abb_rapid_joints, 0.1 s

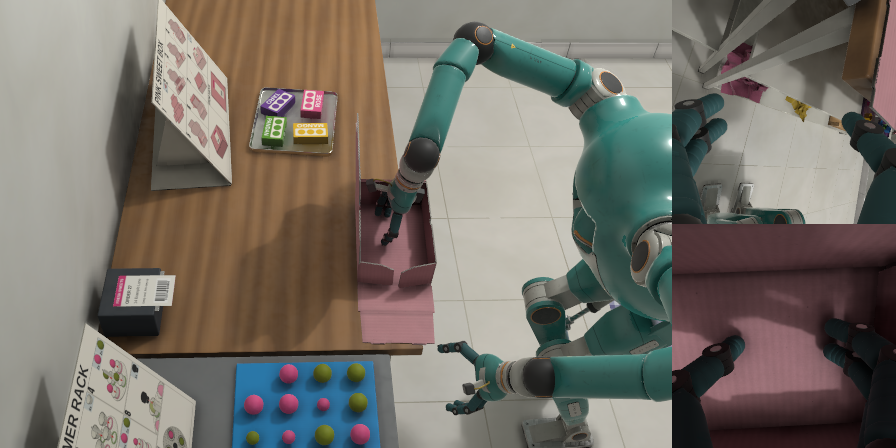R joints 143 41 -109 89 -79 65 -15, 586 -23 821, 25 -4 -97, -2 -100 4, 67, tips 0 -42 145, 12 42 147, -12 42 146. L joints 45 118 -47 126 -42 5 -77, 477 337 760, 55 -43 -71, 19 -77 61, 100, tips 0 59 146, 12 -58 147, -12 -58 146. Torso joints 317. Base. Camera 779 1124 2094, -5 -67 -74, -100 4 3
T_ROB_R: MoveAbsJ [143.4,41.3,-109.1,89.4,-79.0,65.4,-15.0], vmax, fine, tool0;
T_ROB_R: g_MoveTo 67.5;
T_ROB_R: Set_thumb [0.0,-42.5,144.9];
T_ROB_R: Set_index [11.5,42.0,146.7];
T_ROB_R: Set_middle [-11.5,42.2,146.1];
T_ROB_L: MoveAbsJ [44.7,118.3,-47.2,125.6,-41.7,5.3,-77.0], vmax, fine, tool0;
T_ROB_L: g_MoveTo 99.9;
T_ROB_L: Set_thumb [0.0,59.2,145.5];
T_ROB_L: Set_index [11.5,-57.8,146.6];
T_ROB_L: Set_middle [-11.5,-57.8,146.4];
Set_torso [316.9];
Set_base [0.0,0.0,0.0];

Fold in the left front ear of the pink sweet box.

T_ROB_R: MoveAbsJ [142.6,40.5,-109.7,89.0,-79.5,64.8,-14.7], vmax, fine, tool0;
T_ROB_R: g_MoveTo 75.1;
T_ROB_R: Set_thumb [0.0,-50.0,146.0];
T_ROB_R: Set_index [11.5,42.4,146.8];
T_ROB_R: Set_middle [-11.5,42.3,148.1];
T_ROB_L: MoveAbsJ [55.0,121.7,-54.6,127.1,-35.8,9.4,-80.7], vmax, fine, tool0;
T_ROB_L: g_MoveTo 100.1;
T_ROB_L: Set_thumb [0.0,59.5,145.5];
T_ROB_L: Set_index [11.5,-58.1,146.5];
T_ROB_L: Set_middle [-11.5,-58.0,147.1];
